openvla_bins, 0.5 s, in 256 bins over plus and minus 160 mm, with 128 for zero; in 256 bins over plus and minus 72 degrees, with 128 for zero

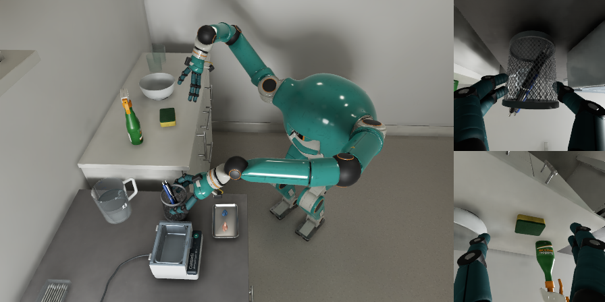R -171 -259 1218, -40 79 46, 46 61 -65, 126, tips 0 -75 146, 12 74 147, -12 74 147. L -163 152 922, -81 43 39, 2 69 -73, 72, tips 0 47 145, 12 -42 144, -12 -42 144. Camera 1570, 0 -73 -68

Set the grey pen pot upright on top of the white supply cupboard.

128 128 128 128 128 128 255 128 128 128 128 128 128 128 128 128 117 54 125 129 130 130 116 128 128 128 128 128 128 128 128 128
